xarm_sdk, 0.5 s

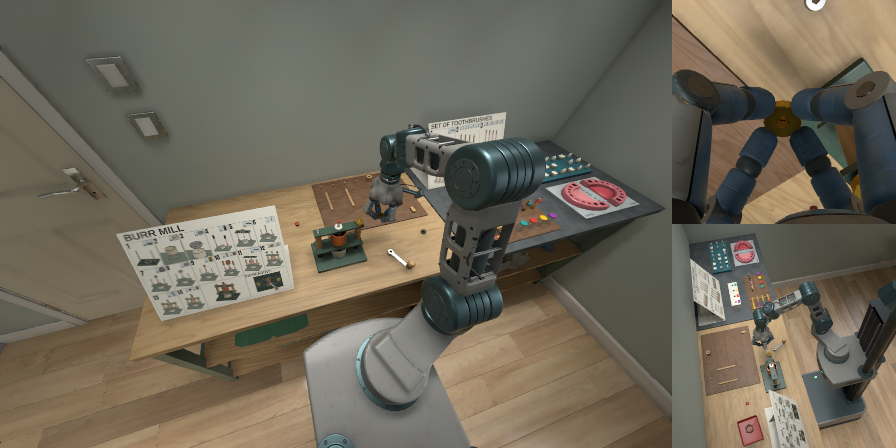R 487 -150 980, 1 0 -100, -7 100 0, 23, tips 0 -22 155, 21 0 155, 0 20 155, -21 0 155. Base. Head -15 50. Camera 15 143 1562, 62 -17 -76, -26 -97 0
arm.set_servo_cartesian([487.5, -149.6, 980.4, -179.9, 0.4, -175.8])
arm.set_gripper_position(121)
arm.move_thumb(0.0, -22.0, 154.7)
arm.move_index(20.7, 0.0, 154.8)
arm.move_middle(0.0, 19.8, 154.6)
arm.move_ring(-20.8, 0.0, 154.5)
base.move(0.0, 0.0, 0.0)
head.move(-15.1, 49.9)

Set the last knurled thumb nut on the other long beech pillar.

arm.set_servo_cartesian([480.5, -53.6, 1043.1, -180.0, 0.3, -129.1])
arm.set_gripper_position(43)
arm.move_thumb(0.0, -16.7, 152.6)
arm.move_index(9.8, 0.0, 149.3)
arm.move_middle(0.0, 8.8, 148.6)
arm.move_ring(-9.2, 0.0, 149.2)
base.move(0.1, 0.0, 0.0)
